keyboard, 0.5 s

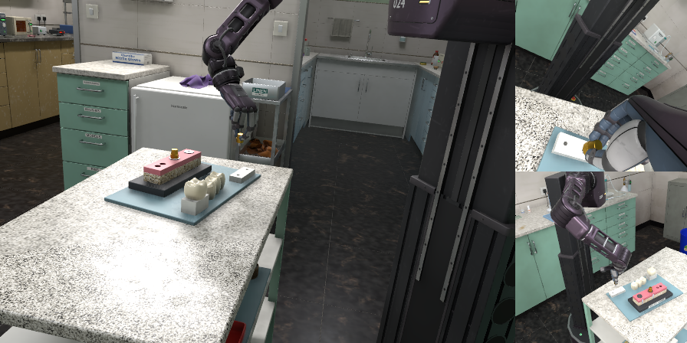R -17 251 992, -3 100 1, 74 3 -67, 8, tips 13 26 104, 19 46 105, 6 48 106, -8 34 50, -18 33 45. Base. Camera 360, 3 32 95, 100 -8 0

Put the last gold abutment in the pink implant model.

> a73 f2 s8 q60 x8 thumb -1 1 -1 middle 0 -1 -1 ring -1 1 -2 little 0 1 -1
